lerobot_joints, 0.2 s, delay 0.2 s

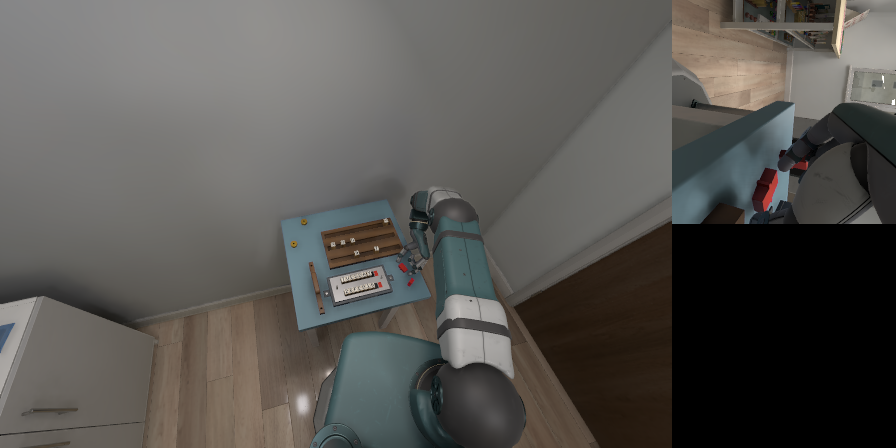R joints -4 89 52 99 120, 469 53 17, -56 48 -67, -67 -74 3, 28, tips 14 17 124, 15 77 126, 7 43 71. Torso joints 760. Base. Head 14 56. Camera 9 191 899, 54 14 -83, 25 -97 0
{"j1.pos": -4.4, "j2.pos": 88.6, "j3.pos": 51.8, "j4.pos": 98.5, "j5.pos": 120.4, "grip.pos": 29, "thumb_x.pos": 14.3, "thumb_y.pos": 17.2, "thumb_z.pos": 124.2, "index_x.pos": 15.1, "index_y.pos": 76.8, "index_z.pos": 125.8, "middle_x.pos": 6.6, "middle_y.pos": 43.1, "middle_z.pos": 71.4, "t1.pos": 759.9, "forward.pos": 0.0, "left.pos": 0.0, "turn_left.pos": 0.0, "pan.pos": 14.4, "tilt.pos": 56.1}

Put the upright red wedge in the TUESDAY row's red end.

{"j1.pos": -4.4, "j2.pos": 87.6, "j3.pos": 52.8, "j4.pos": 98.4, "j5.pos": 120.4, "grip.pos": 29, "thumb_x.pos": 14.5, "thumb_y.pos": 17.7, "thumb_z.pos": 124.3, "index_x.pos": 15.1, "index_y.pos": 76.9, "index_z.pos": 125.8, "middle_x.pos": 6.6, "middle_y.pos": 43.1, "middle_z.pos": 73.6, "t1.pos": 759.9, "forward.pos": 0.0, "left.pos": 0.0, "turn_left.pos": 0.0, "pan.pos": 14.4, "tilt.pos": 56.1}
